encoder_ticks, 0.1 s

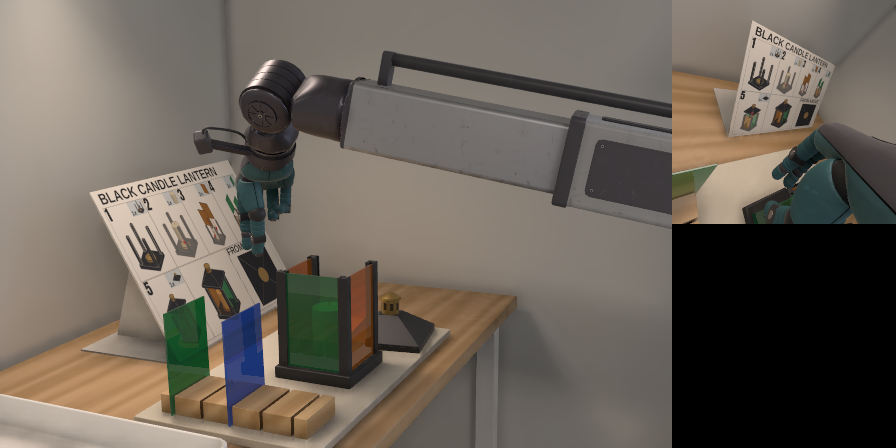R joints -18 101 221 -31 -81 59, 799 148 1003, 0 0 -100, 75 -66 0, 22, tips 15 29 122, 23 66 123, 6 66 123, -8 31 78, -18 31 69. Torso joints 571. Camera 39 1018 1256, 57 -80 -20, -81 -58 -2
1847,3196,221,1690,1124,2715,22,15,29,122,23,66,123,6,66,123,-8,31,78,-18,31,69,571

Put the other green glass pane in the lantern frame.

1850,3195,224,1767,1217,2546,22,15,29,122,24,65,123,6,65,123,-9,31,77,-18,32,70,571
